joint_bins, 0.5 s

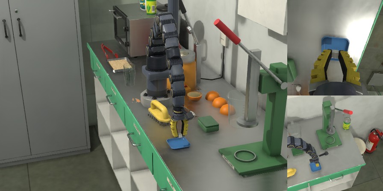R joints 3 18 5 24 -9 8 -3, 446 -50 946, 11 1 -99, 0 -100 -1, 14. Camera 1966 -631 1834, -88 25 -41, 29 96 -3

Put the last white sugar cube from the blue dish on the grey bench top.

113 139 137 105 135 147 114 34
